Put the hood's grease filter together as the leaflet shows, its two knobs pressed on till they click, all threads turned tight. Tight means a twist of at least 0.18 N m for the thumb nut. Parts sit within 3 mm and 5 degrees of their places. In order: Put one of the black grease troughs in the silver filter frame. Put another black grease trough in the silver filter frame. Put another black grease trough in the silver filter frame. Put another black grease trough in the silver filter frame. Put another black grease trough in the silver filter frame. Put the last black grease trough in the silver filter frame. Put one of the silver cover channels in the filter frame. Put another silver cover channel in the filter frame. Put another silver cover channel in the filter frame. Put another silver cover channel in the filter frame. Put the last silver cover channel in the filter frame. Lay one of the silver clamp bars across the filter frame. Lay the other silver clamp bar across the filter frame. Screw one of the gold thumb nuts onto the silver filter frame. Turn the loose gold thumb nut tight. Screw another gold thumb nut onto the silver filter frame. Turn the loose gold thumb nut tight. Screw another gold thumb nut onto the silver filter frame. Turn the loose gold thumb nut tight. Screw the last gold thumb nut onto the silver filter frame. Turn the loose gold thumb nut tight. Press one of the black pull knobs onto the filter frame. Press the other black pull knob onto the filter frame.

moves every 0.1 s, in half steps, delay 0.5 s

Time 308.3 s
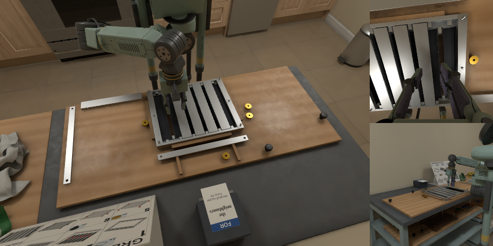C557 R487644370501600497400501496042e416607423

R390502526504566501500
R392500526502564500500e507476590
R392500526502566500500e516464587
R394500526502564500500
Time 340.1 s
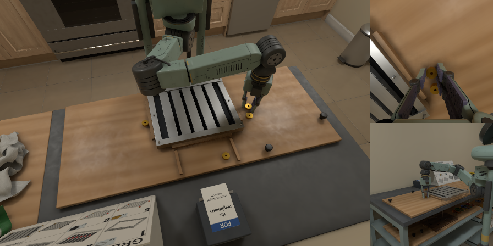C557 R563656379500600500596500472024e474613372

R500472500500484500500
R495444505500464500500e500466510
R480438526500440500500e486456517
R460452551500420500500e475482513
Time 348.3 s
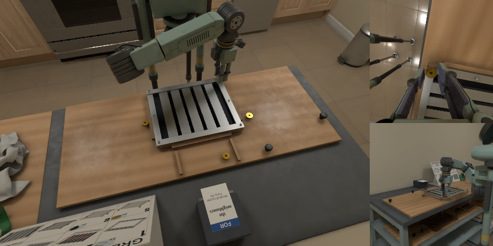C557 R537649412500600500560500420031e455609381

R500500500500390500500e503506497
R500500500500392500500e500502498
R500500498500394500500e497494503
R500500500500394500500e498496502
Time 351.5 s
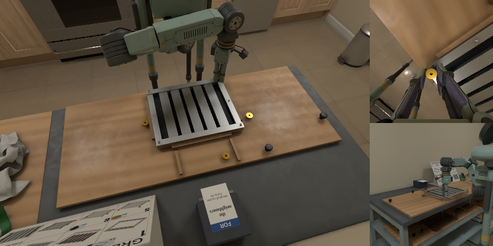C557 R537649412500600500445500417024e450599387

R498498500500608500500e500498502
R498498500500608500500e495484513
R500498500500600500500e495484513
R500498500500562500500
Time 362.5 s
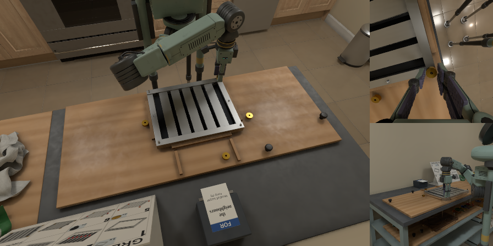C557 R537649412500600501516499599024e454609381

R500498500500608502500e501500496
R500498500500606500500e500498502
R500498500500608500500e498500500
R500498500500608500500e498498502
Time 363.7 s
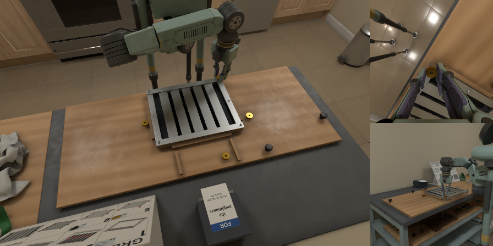C557 R537649412500600500556500417023e450599387

R500498498500606500500e499496504
R498498498500608500500e502500502
R498498498500608500500e499498504
R498498498500606502500e500498500
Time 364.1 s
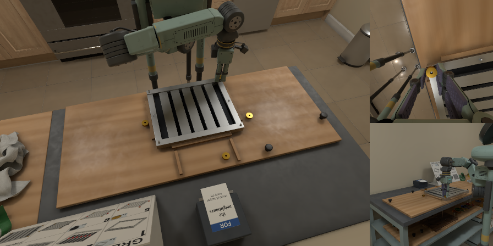C557 R537649412500600500481500402023e450599387

R498498498500606502500e502496500
R498498498500608502500e502498500
R498498498498608502500e503502497
R498498498498608502500e495478515
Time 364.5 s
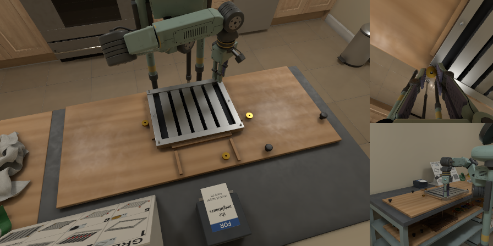C557 R537649412500600501416501445023e450598388

R498498498500602500500e492478517
R498498500500564500500e497494505
R498498500500522502500
R498498500500504502500
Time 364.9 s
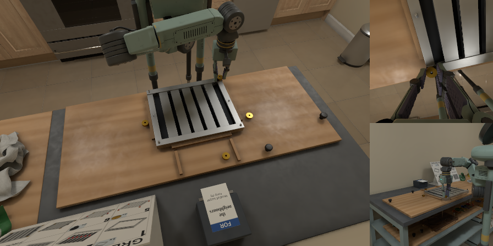C557 R537649412500600501402500521023e450599388

hold
R496498499500492500510
R496498499500452500507
R498500500500412500500e524562456
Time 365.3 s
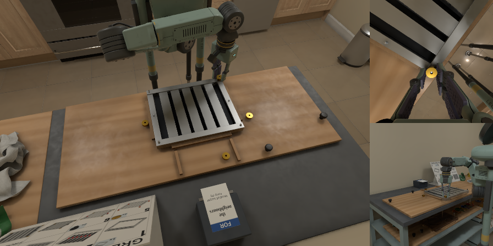C557 R537649412501600500429500571023e450596389

R502502500500394500500
R502502500500390500500e523544470
R500500500500388502500e512510490
R500500500498392500500e504500499
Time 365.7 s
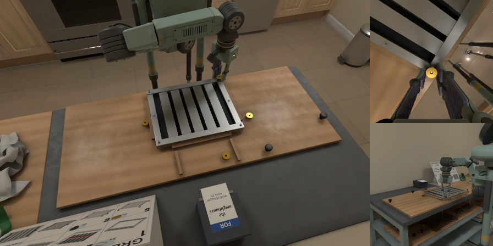C557 R536649412500600500426500567028e450599388

R500500500500390500500e500496502
R500500500500390500500e500502498
R500500500500388500500e500500500
R500500500500390500500e500500500
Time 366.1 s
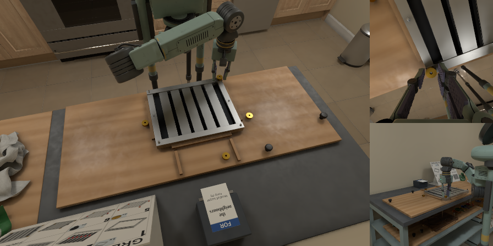C557 R537649412500600500400500505031e454609381

R500500500500392500500e500500500
R500500500500388500500e498498502
R500500500500390500500e500500500
R500500500500390500500e498498502
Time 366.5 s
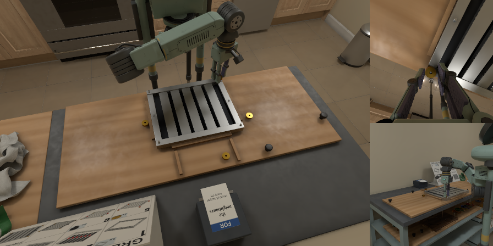C557 R537649412500600500436500423031e455609381

R500500500500390500500e500502498
R500500500500390500500e498500500
R500500500500390500500e500504498
R500500500500390500500e500500500
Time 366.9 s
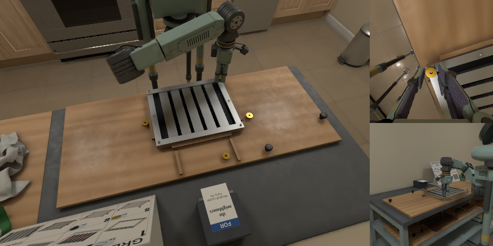C557 R537649412500600500512500401031e455609381

R500500500500388500500e498498502
R500500500500388500500e498500500
R500502500500390500500e498498502
R500500500500390500500e500502498
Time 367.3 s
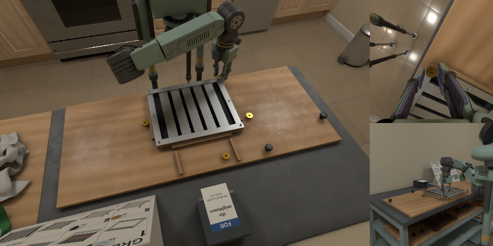C557 R537649412500600500581500441031e455609381

R500500500500388500500e500500500
R500500500500388500500e502502498
R500500500500390500500e500502498
R500500500500406500483e508514491
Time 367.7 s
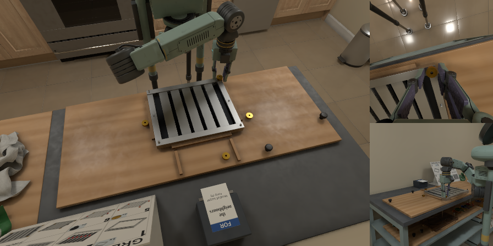C557 R537649412500600500598500519031e454609381

R500500500500480500500
R500500500500562500500e477452530
R500500500500604500500
R500500500500614500500e477444540
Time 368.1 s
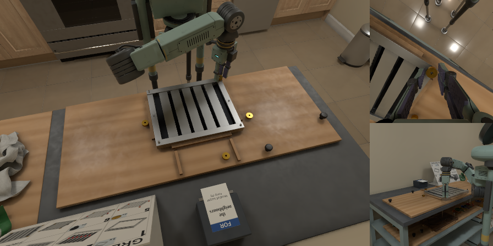C557 R537649412500600500553500585031e455609380

R500500500500614500500e492476519
R500500500500614500500e500498502
R500500500500612500500e500496502
R500500500500610500500e499494504
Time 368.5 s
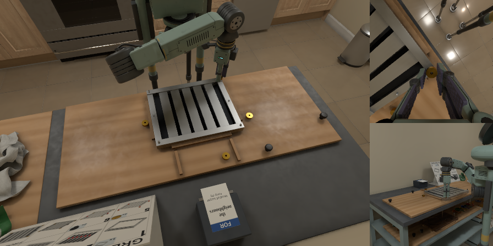C557 R537649412500600500555500583024e451602385

R500500500500614500500e502502498
R500500498500612500500e502502498
R500500498500614500500e500498502
R500500498500614500500e500500500
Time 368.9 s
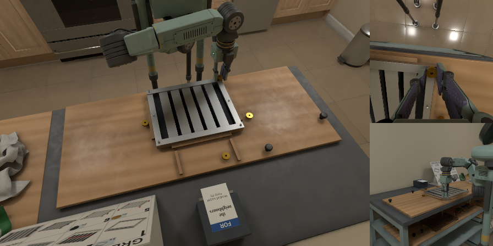C557 R537649412500600500599500514023e450599387

R500498498500614500500e500498502
R500498498500612500500e500500500
R498498498500612500500e503506497
R498498498500608500500e499496504
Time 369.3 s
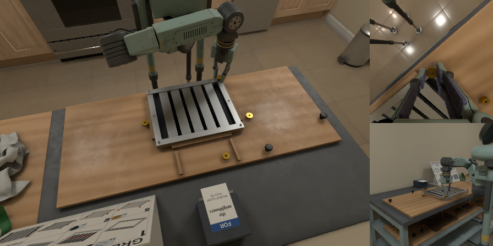C557 R537649412500600500578500437023e450599388

R498498498500588500500e500496502
R498498498502566500500e500498502
R498498498502556500500e501506496
R498498498500554500500e500502500
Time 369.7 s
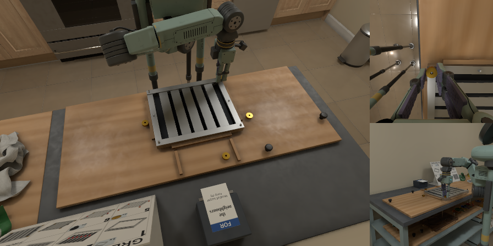C557 R537649413500600500504500400023e450599387

R498498498500554500500e497494505
R498498498500554500500e498500502
R498498498500556500500e500502500
R498498498500552500500e503508495
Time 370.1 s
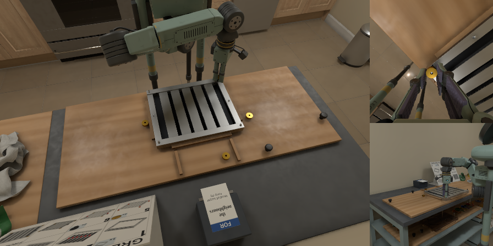C557 R537649412500600500446500416023e450599387

R498498500500540502500
R498498500500526502500
R500500500500488500500
hold
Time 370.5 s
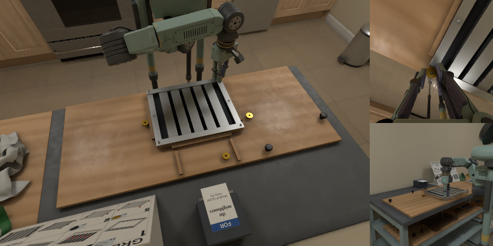C557 R537649412500600500418500443023e450599388

hold
hold
hold
R500500500500518498500
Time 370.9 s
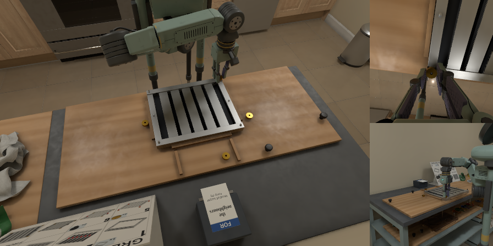C557 R537649412500600500407500464023e451599387

R500500500500532498500e494490511
R500500502500526500500
hold
hold
R500500502502502500511
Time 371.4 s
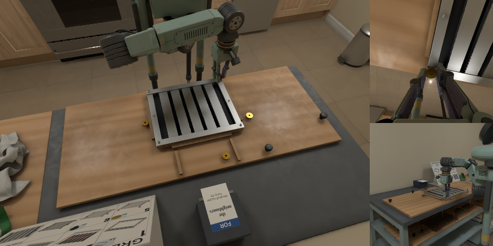C557 R537649412500600500409500458023e450599387

hold
hold
hold
R500498498
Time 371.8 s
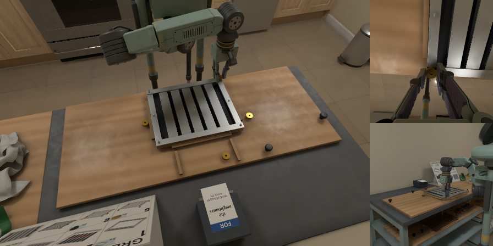C557 R537649412500600499404500471023e450598388

R500488500
R503478497500496500500e505502495
R512474480498472500500
R522478462498444500500
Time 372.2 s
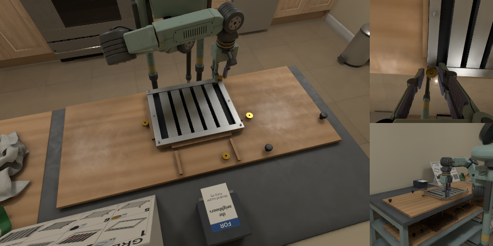C557 R537649412500600500404500472034e450598388

R530488447500422500500
R533496440500412500500e539544461
R536502438498410500500e529516480
R536500436498406500500e527502487
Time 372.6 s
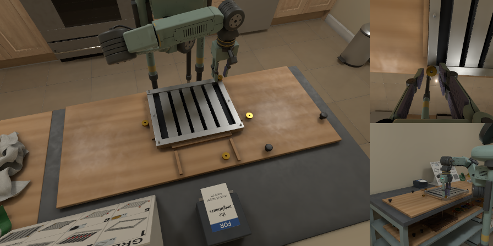C557 R537646412500600500405500468034e452599387

R536500436498406500500e524494491
R536502436498408500500e529500488
R536500438498408498500e526496491
R536500438498408498500e529504488
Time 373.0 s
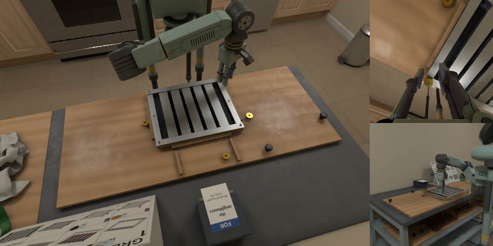C557 R544644400501600501438501422034e459606379

R536500438497408497500e531498490
R536500438498410500500e533502489
R533500442498416500500e530492494
R529500451498426498500e528496494
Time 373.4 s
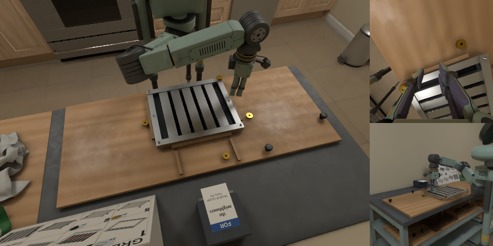C557 R551644388500600501494501400034e464606377

R517500469497454497500
R507500487498480500500
hold
hold
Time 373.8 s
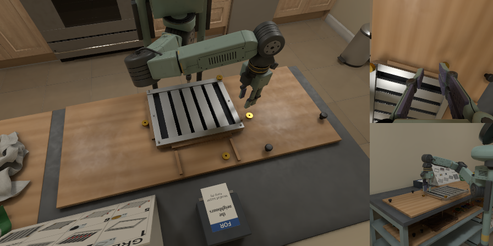C557 R559644374500600502564501423034e473606374

R500500500
hold
hold
hold
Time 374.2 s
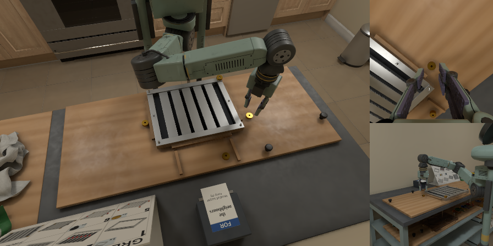C557 R562644368500600501583500445034e475607374

hold
R500502500
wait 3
R500516500
R500532500
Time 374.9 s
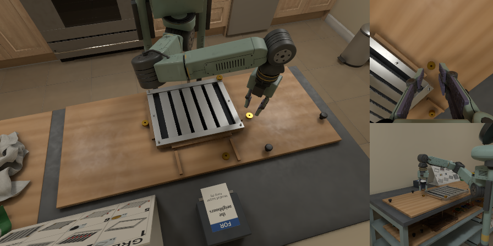C557 R562644368500600501583500445034e475607374

R500542500
R500544500
R500538500498500500500
R500528500
R500516500
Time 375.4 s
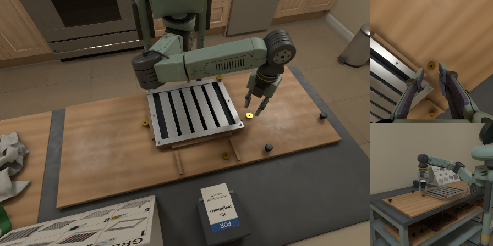C557 R562646368500600501583500445034e475608373

hold
hold
R500498500500500500481
hold
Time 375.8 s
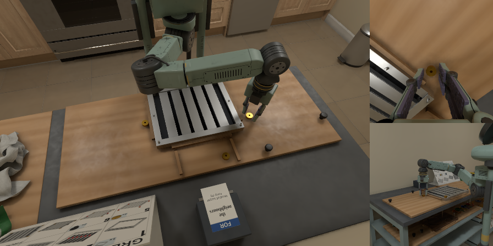C557 R562655368500600500583500445034e474612372

R500500500
hold
hold
hold
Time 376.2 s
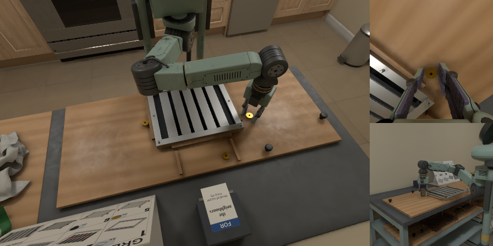C557 R562656368500600500583500445034e473612372

hold
hold
hold
hold
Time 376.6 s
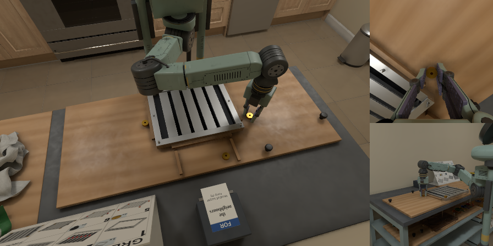C557 R562656368500600500583500445024e473612372

R500478500500478500500
R498454498500456500500e503476507
R490444490500432500500e497464512
R480448477500418500500e494478509
R469466463500408500500e479484512
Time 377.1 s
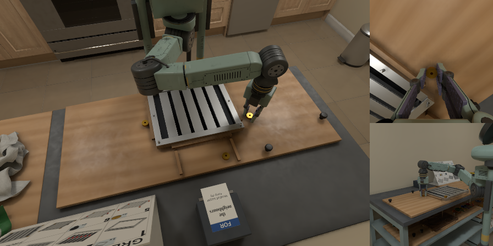C557 R562656368500600500583500445023e473612372

R461488455500410500500e474498509
R459500452498418500500e469496510
R464504458498426500500e472502508
R477506475498454500500e485506503
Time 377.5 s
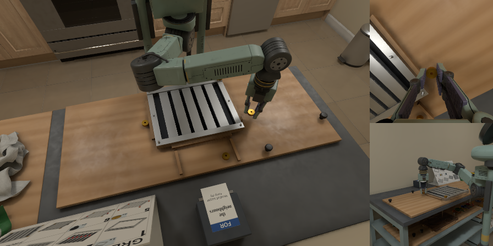C557 R561647366500600500598500480023e473608374

R492508490500482502500
hold
R500502500500500500500
R500500500
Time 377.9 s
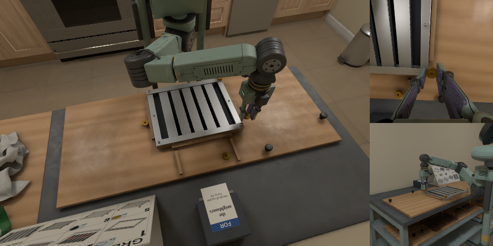C557 R553644357501600500591499542023e467607376

hold
R500500500500498500500
R500504500500484500500
R500508500500470500500
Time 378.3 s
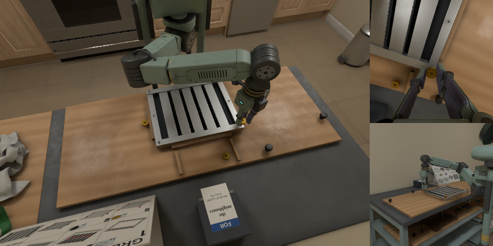C557 R551645355500600500584500555023e466608376

R500510500500464500500
R500508500500462500500
R500506500500462500500e498498502
R500506500500466500500e496480507
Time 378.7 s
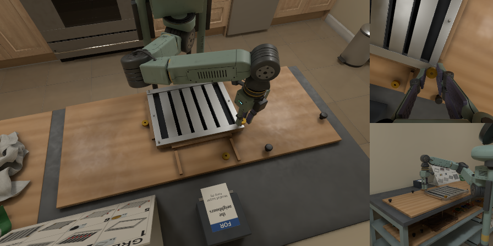C557 R551645355500600500583500556023e466609376

R498506500498478500500
R500508500
R500506498500500500500
R500502500
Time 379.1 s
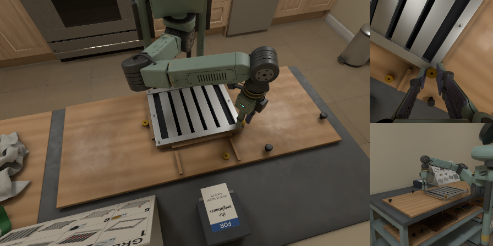C557 R551647355500600500568499574023e466611375

hold
hold
R500502500500544500500
R500502500500590500500
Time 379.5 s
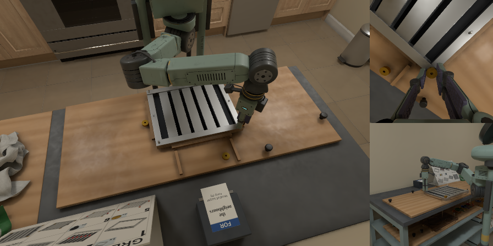C557 R551649354500600500554500584023e465609376

R500502500502606500500e497464516
R500502498502606500500
R500502498500606500500
R500502498500608500500e499490504
R500502498500608500500
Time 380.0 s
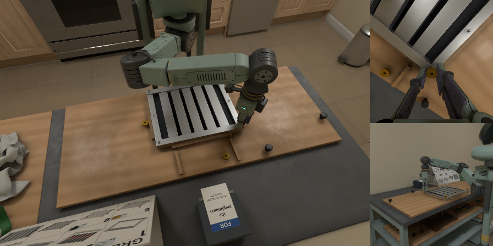C557 R551649355500600500564500576023e465608376

R500502498500608500500e500500500
R500502498500608500500e500504498
R500502498500608500500e501508496
R500502498500606500500e500502498
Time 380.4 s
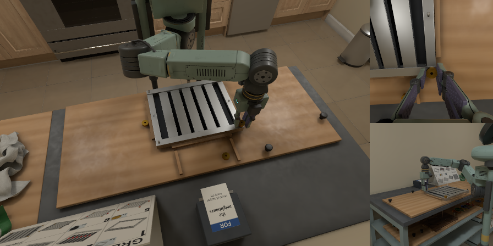C557 R551649355500600500600500508023e465601379

R500502498500608500500e502494502
R498502498500608500500e502500500
R498502498500608500500e502502498
R498502498502606500500e501508496
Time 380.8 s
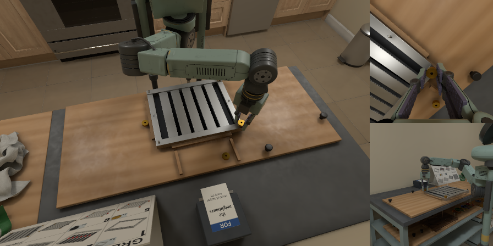C557 R551649355501600500569500427023e465600379

R498502498502608500500
R498502498500608500500e500504498
R498502498500608502500e500502498
R498502498502608502500e503508495
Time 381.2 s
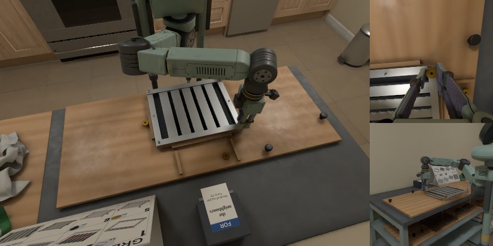C557 R551649355501600500496500400023e465600380

R498502498500606500500e500500500
R498500498500606500500e500502500
R498500500500610500500e500500500
R498500500500606500500e500494502
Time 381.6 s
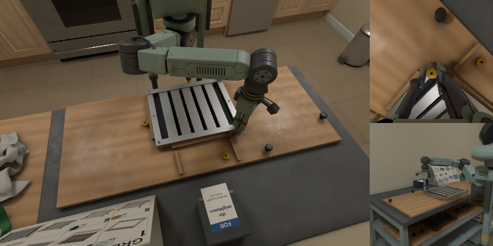C557 R551649355501600500433501426023e465600380

R498500500502606500500e500500500
R498500500502606500500e500500500
R498500500502606500500e500506498
R498500500500608502500
